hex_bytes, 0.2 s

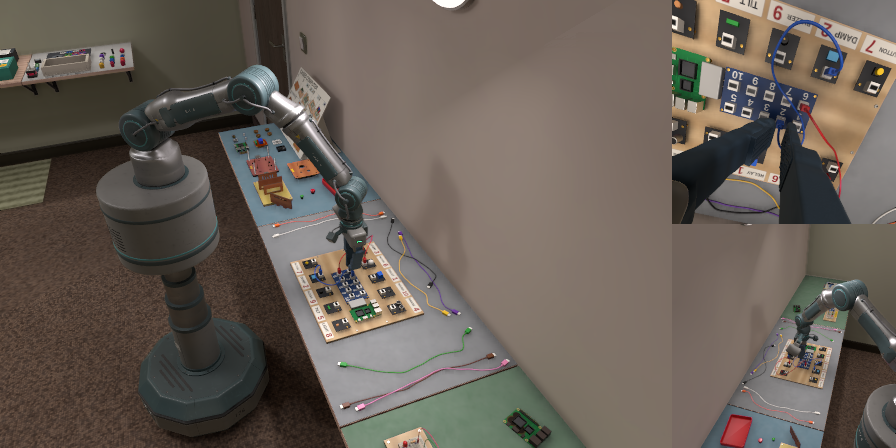R 21 992 1175, 0 100 0, -34 0 94, 13. Base. Camera 1063, -2 58 81, 100 3 0

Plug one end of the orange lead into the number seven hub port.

7FC80E7B2800800800DC6800800800
